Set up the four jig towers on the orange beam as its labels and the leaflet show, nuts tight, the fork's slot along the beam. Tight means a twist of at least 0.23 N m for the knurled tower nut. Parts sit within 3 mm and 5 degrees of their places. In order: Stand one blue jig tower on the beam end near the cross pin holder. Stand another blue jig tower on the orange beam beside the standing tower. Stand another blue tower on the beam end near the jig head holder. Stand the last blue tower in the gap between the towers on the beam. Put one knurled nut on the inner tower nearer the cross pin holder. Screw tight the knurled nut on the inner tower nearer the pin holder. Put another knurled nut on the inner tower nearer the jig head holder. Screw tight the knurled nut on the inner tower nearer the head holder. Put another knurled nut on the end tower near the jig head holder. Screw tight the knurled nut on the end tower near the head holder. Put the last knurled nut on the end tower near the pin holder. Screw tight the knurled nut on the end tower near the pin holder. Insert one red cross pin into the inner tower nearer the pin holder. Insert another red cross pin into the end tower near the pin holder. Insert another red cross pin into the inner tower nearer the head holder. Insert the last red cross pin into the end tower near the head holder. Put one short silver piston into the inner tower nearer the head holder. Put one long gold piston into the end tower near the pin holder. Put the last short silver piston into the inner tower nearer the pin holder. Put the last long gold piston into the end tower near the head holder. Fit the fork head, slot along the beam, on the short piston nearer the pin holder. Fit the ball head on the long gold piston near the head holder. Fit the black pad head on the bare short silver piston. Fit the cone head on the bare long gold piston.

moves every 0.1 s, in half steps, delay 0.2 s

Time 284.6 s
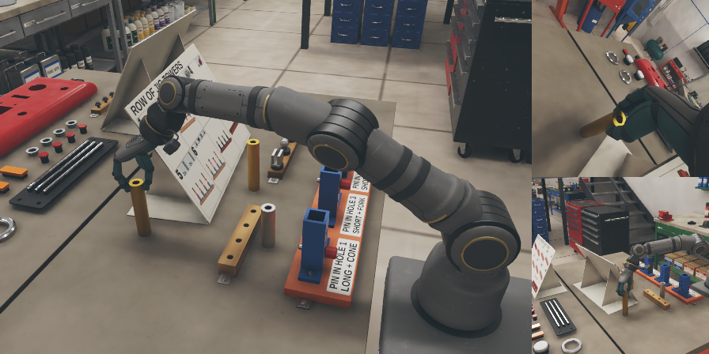C533 R432630444500600500400500501021t512522604i518555605m503554605e525583406

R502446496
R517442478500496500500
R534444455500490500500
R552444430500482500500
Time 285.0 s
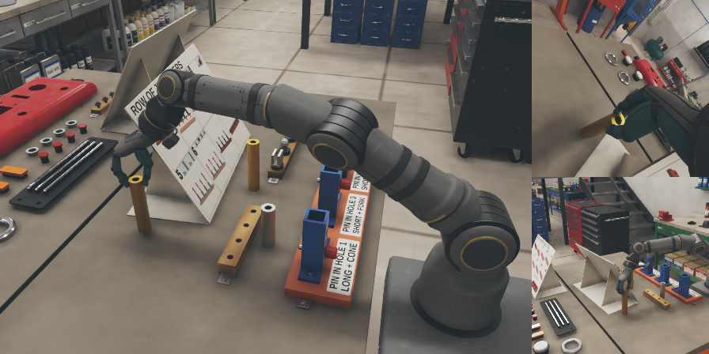C533 R432625444500600500400500501021t513522604i517554605m503555605e526581406

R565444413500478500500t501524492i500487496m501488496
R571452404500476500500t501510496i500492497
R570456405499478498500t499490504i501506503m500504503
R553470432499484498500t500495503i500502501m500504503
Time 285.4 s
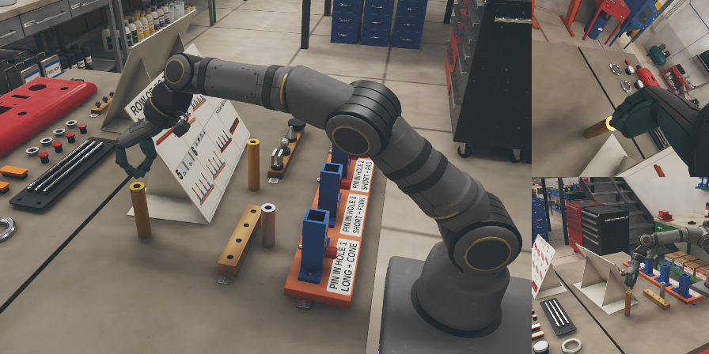C533 R440616433499600501400499492000t514538600i517545603m503546602e536569398

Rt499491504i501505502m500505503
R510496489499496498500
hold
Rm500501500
